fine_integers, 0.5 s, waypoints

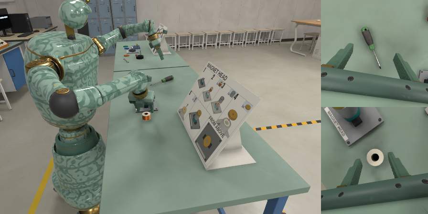R 509 -119 59, 2 44 -90, 100 -3 0, 58. L 507 397 185, 38 5 -92, 20 -98 3, 90. Base. Camera 739 -954 540, -16 86 -48, 99 17 -2
50940,-11862,5871,-20038,-19392,-4670,5825,50736,39727,18537,-30565,-3215,-6091,9000,0,0,0

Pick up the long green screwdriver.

50992,-12541,16350,-20052,-19390,-4697,5525,50991,39498,10142,-29291,-11195,-838,5601,0,7,0
